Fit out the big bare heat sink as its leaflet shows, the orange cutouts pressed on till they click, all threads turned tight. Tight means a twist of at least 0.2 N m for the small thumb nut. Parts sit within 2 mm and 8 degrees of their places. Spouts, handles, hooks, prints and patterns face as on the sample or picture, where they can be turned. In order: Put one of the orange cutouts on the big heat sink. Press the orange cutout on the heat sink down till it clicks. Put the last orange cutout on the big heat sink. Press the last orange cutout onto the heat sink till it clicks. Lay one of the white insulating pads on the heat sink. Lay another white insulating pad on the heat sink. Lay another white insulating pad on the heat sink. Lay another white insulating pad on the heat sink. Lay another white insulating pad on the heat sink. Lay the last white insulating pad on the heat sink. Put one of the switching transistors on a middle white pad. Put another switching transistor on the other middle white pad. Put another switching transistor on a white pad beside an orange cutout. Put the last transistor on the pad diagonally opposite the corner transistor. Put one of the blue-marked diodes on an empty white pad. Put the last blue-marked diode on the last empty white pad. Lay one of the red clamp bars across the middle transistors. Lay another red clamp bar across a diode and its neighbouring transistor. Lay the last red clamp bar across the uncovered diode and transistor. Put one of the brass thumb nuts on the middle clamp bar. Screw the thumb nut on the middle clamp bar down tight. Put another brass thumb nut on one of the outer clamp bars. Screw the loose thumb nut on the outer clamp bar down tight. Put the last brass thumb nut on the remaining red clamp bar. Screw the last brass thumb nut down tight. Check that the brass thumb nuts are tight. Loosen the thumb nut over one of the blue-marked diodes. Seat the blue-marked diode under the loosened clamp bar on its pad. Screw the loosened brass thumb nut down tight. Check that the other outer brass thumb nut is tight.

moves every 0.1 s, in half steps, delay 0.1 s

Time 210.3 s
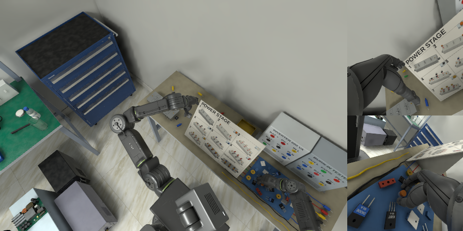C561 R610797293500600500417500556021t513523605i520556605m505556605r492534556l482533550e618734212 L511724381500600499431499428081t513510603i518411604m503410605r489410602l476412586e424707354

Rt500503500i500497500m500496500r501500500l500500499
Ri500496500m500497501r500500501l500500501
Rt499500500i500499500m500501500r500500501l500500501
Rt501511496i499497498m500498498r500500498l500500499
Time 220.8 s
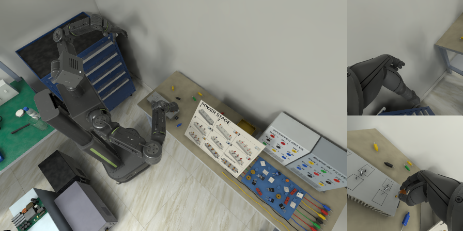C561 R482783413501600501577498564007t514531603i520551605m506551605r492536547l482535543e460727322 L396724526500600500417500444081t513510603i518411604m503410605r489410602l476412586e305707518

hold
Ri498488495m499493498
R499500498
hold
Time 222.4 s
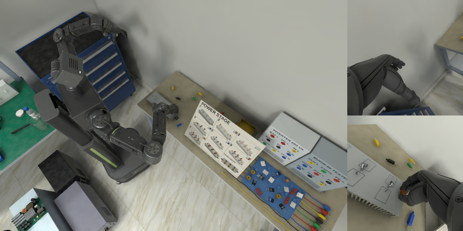C561 R482788413501600501577499563008t514531603i520551605m505552605r492536547l482535543e460729323 L396724526500600500417500444081t513510603i518411604m503410605r489410602l476412586e305707518

R499500498
R499502498501498498500
R499504498
R499504498
hold
Rt502514494i498490496
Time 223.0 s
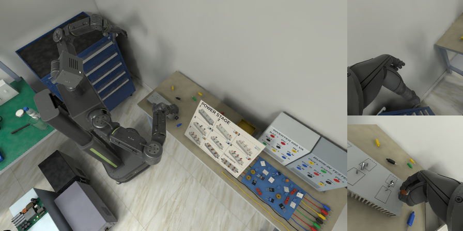C561 R482788413502600501577498564008t514531603i520551605m505551605r492536547l482535543e460729322 L396724526500600500417500444081t513510603i518411604m503410605r489410602l476412586e305707518

Rt502516493i498489495m500495498
Rt502518492i498488495m500493498
hold
hold
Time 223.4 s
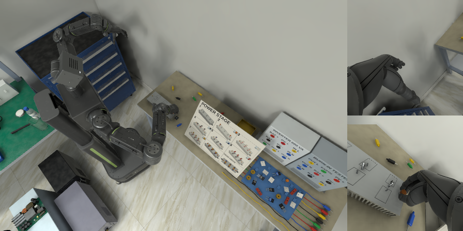C561 R482788413502600501577498564007t514531603i520550605m505551605r492536547l482535543e460729322 L396724526500600500417500444081t513510603i518411604m503410605r489410602l476412586e306707518

hold
Rt501513495i498491497m500495498
Rt500505498i499497499m500498499
Rt500499500i500501500m500501500
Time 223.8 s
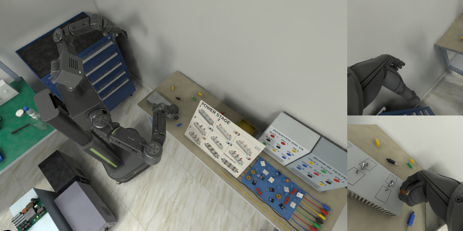C561 R482788413502600501577498564007t514531603i520551605m505551605r492536547l482535543e460729322 L396724526500600500417500444081t513510603i518411604m503410605r489410602l476412586e306707518

Rt500499500i500501500
Rt500499500i500502500m500502500
R498500499t500498500i500502500m500503500
Rt500496500i500504500m500505500
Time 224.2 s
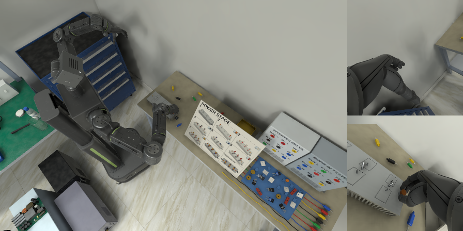C561 R482788413502600501577498564011t514529603i521553605m505553605r492536547l482535543e460729322 L396724526500600500417500444081t513510603i518411604m503410605r489410602l476412586e306707518

R498498499502500501500
Rt500496500i500502500r500499503l500499503
Rt499497501
Rt499497501i500501500r500498506l500498505
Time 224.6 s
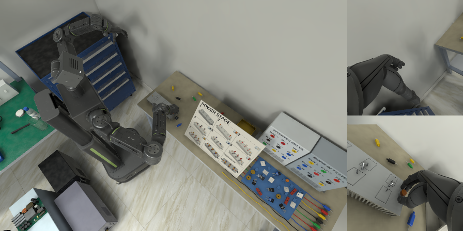C561 R482788413501600502577498564019t514525603i521556605m505557605r492536548l482535543e460729322 L396724526500600500417500444081t513510603i518411604m503410605r489410602l476412586e305707518

R501492498r500499504l500499503
R501484498r500500503l500500503
R507478504498500501500t500499500r500500502l501500501
R514478510l501500501
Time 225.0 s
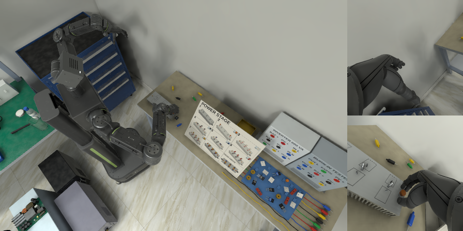C561 R482787413501600502577498564023t513522604i521557605m505558605r492534553l482533548e459729322 L396724526500600500417500444081t513510603i518411604m503410605r489410602l476412586e305707518

R525482515497500503500l500500501
R528490518498500501500r500500501l500500501
R521498514l500500501
R511504507
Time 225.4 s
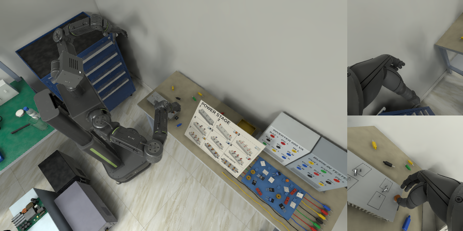C561 R486784415500600500577500564024t513521604i521557605m505558605r492534555l482533549e461728325 L396724526500600500417500444081t513510603i518411604m503410605r489410602l476412586e305707518

R502508501
R499512498
R499516498
R499522498
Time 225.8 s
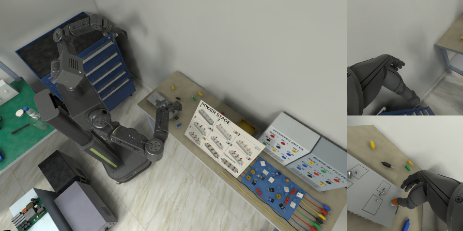C561 R487785416500600500577500564023t513521604i521557605m505558605r492534555l482533550e462728326 L396724526500600500417500444081t513510603i518411604m503410605r489410602l476412586e305707518

R501526498t500499501
R501528496
R501530498t500497501
R501530498
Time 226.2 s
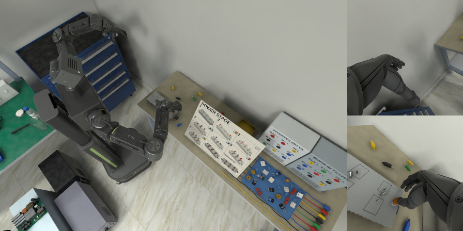C561 R487785416500600500577500564022t512523603i521557605m505558605r492534555l482533550e462728327 L395724526500600500417500444081t513510603i518411604m503410605r489410602l476412586e306706518

R502530499t501496502e501502502
R505530497
R506528493
R504530491t503496502
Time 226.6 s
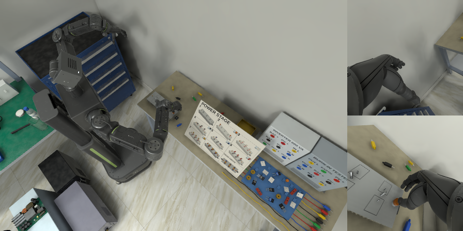C561 R487785416500600500577501564023t511522603i521557605m505558605r492534555l482533550e462728327 L395724526500600500417500444081t513510603i518411604m503410605r489410602l476412586e306706518

R501530490t503496502
R498530493
R499530496
R502528499t501494503
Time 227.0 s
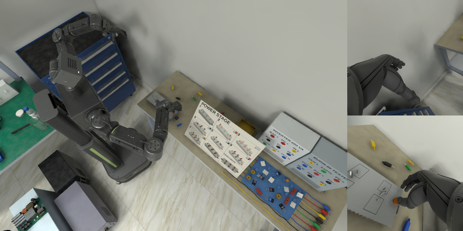C561 R487785416499600500577501564021t513523604i521557605m505558605r492534555l482533550e462728327 L395724526500600500417500444081t513510603i518411604m503410605r489410602l476412586e306706518

R502522499t502493503
R503514497
R501508496t502492502
R499502496
